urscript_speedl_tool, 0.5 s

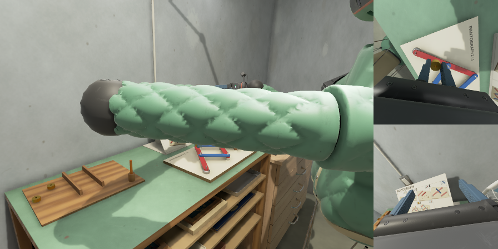R 202 163 1366, -92 7 40, 40 23 89, 110. L 50 343 905, 0 100 0, -29 0 96, 25. Camera 1345, 0 28 96, 100 0 0

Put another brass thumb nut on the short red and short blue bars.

speedl(in_tool([0.000, 0.000, 0.000, 0.00, 0.00, 0.00]), a=5) # right
rq_move(0) # right
speedl(in_tool([-0.234, 0.031, 0.029, 0.00, 0.01, -0.20]), a=5) # left
rq_move(255) # left
